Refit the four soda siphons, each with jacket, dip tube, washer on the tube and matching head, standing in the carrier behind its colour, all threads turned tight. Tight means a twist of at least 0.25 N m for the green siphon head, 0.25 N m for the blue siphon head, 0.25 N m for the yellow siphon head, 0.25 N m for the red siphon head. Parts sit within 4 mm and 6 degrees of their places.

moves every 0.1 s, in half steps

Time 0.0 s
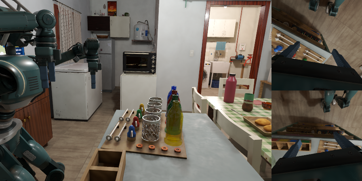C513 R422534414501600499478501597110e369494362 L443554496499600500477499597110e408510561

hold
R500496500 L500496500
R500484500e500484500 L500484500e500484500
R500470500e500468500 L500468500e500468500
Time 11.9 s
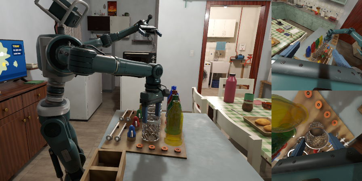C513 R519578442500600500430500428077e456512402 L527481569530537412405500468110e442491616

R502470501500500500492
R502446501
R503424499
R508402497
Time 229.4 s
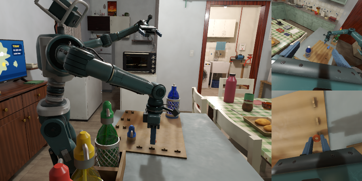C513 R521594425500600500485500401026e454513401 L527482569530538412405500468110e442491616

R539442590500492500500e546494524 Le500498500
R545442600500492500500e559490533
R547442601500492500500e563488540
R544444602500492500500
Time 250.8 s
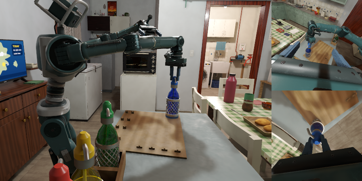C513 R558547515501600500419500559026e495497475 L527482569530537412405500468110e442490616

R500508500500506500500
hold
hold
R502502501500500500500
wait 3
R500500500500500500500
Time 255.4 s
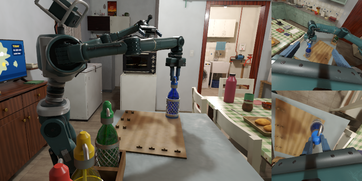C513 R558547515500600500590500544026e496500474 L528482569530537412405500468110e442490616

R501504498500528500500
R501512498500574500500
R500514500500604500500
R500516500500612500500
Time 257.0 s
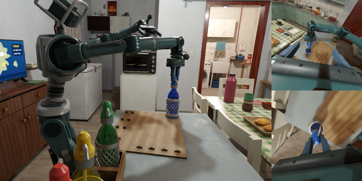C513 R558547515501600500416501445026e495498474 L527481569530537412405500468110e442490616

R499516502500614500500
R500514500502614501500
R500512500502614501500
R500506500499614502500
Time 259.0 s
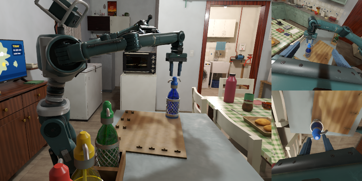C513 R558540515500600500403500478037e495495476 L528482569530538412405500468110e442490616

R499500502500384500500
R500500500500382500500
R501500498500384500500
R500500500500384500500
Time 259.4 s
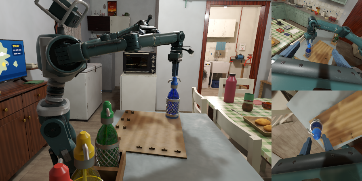C513 R558540515500600500465500406037e495496476 L527482569530537412405500468110e442490616

R500500500500384500500
R500500500502384501500
R500500500502384501500
R500500500500386500500
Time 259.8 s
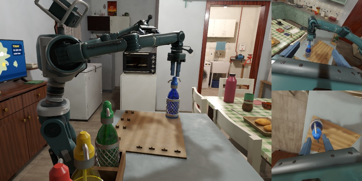C513 R558540515500600500540501408037e495496476 L527482569530537412405500468110e442490616

R500500500500384500500
R500500500500384500500
R500500500500384500500
R500500500500386500500
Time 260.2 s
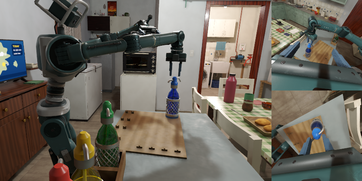C513 R558540515500600500596500472037e495497476 L527482569530537412405500468110e442490616

R500500500500384500500
R500502500500384500500
R500502500499384502500
R500500500499384502500
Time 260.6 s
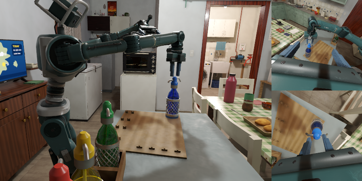C513 R558540515500600500576500565037e495497476 L527482569530537412405500468110e442490616

R500500500500384500500
R500518500500402500500
R500544500500432500478
R500544500500462500500e504514488
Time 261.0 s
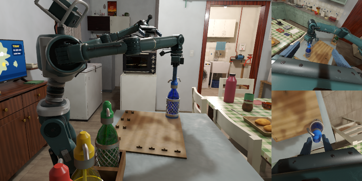C513 R558546515500600500522500598030e495499475 L527482569530537412405500468110e442490616

R501522498500484500500
hold
hold
R500510500500530500500
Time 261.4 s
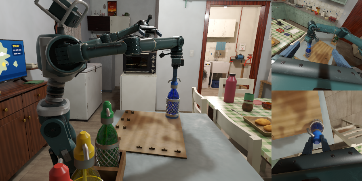C513 R558547515500600500521500598026e495500474 L527482569530537412405500468110e442490616

R500518500500576500500
R500522500500604500500
R502522501502612501500
R502522501502614501500
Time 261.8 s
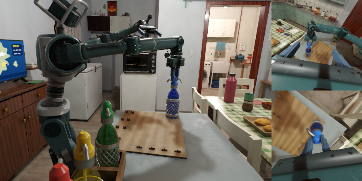C513 R558547515501600500576499565026e496500474 L527481569530537412405500468110e442490616

R500522500501612503500
R500522500499612502500
R500522500499612502500
R500522500499614502500
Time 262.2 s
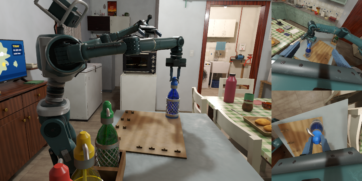C513 R558547515501600500597499478026e495500474 L527481569530537412405500468110e442490616

R500522500499614502500
R500522500499612502500
R500522500499612502500
R500522500500612500500
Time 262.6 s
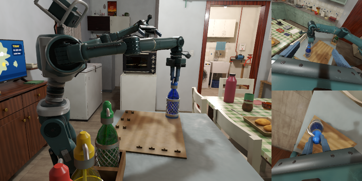C513 R558547515501600500549500413026e495500474 L527481569530537412405500468110e442490616

R500522500500612500500
R500524500501596503500
R500524500501572503500
R500526500501556503500
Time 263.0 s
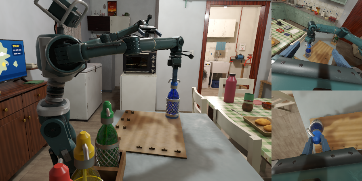C513 R558547515501600500487500401026e495500474 L527481569530537412405500468110e442490616

R500526500501550503500
R500526500501550503500e501500498
R500526500499550502500e502502501
R500524500498550504500
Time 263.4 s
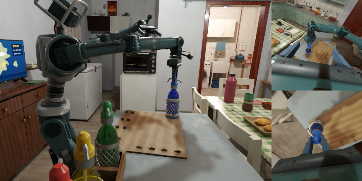C513 R558547515502600500454501411026e495498474 L527481569530537412405500468110e442490616

R500524500500550504500
R500524500501544503500
R501522498499532502500
R503522499499524502500
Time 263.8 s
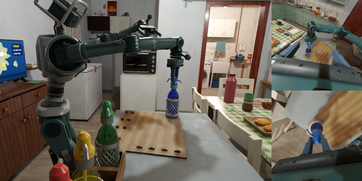C513 R557548516501600501432501426026e495499474 L527481569530537412405500468110e442490616

R503522499499520502500
R504522497497520501500
R503502499500500500500
hold
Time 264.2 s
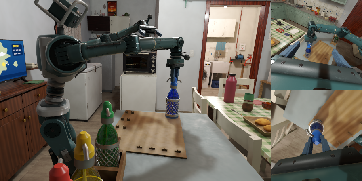C513 R558548516500600501429501429026e495499474 L527482569530537412405500468110e442491616

hold
hold
R502504501
hold
R503502499500498500500
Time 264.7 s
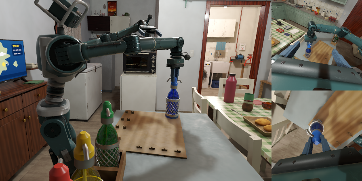C513 R558548516500600501430501429026e495499474 L527481569530537412405500468110e442490616

R503504499499494502510
R503504499497494501509
hold
R501498498497496496500
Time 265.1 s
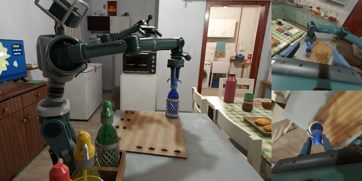C513 R558548515500600500432500427035e495499475 L528482569530537412405500468110e442490616

R501498498495490493500
R502500496488478485500
R503500495480464474500
R503498495477454463500
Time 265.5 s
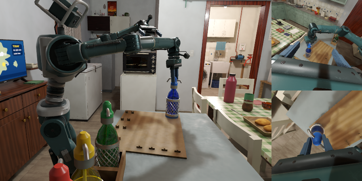C513 R559548515513599492445500416035e495497470 L528482569530537412405500468110e442490616

R504496497479450458500
R505496498483446455500
R506496501486446454500
R502496505491450457500
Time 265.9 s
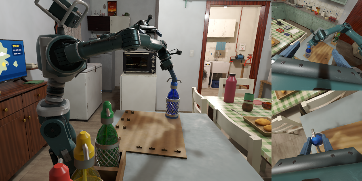C513 R560547514550586491482500402035e493493456 L527482569530537412405500468110e442490616

R500496509496456460500
R501496507501464469500
R500498504501476480480
R499500502501488489500
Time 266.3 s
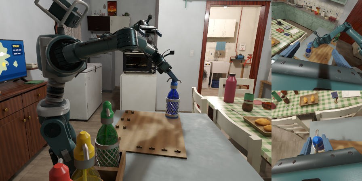C513 R560546515568573505507500400035e490494445 L527482569530537412405500468110e442490616

hold
hold
hold
R502494501
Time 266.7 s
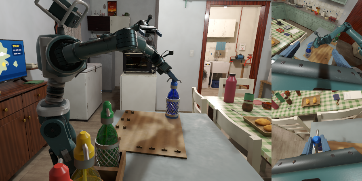C513 R560546516570571508511500401026e490494444 L527482569530537412405500468110e442490616

R502484501
R500462500
R499438497e492472498
R493432487499504497500e487468491
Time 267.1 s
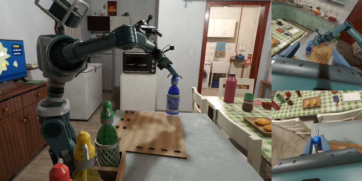C513 R560537515570571507510500401026e489491444 L528482569530537412405500468110e442490616

R487442473499508497500
R479458453501510498500
R473472434501514498500
R467486420500518500500
